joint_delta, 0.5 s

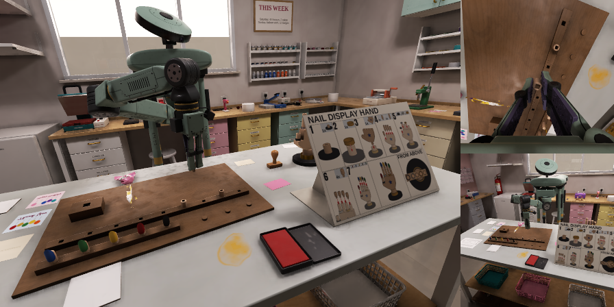R joints 59 107 -76 103 -69 101 -63, 689 -39 148, -3 0 -100, 94 35 -3, 14. Torso joints 611. Base. Camera 1282 -126 378, -89 31 -34, 34 94 -6

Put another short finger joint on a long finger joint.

R384554526525564489647486
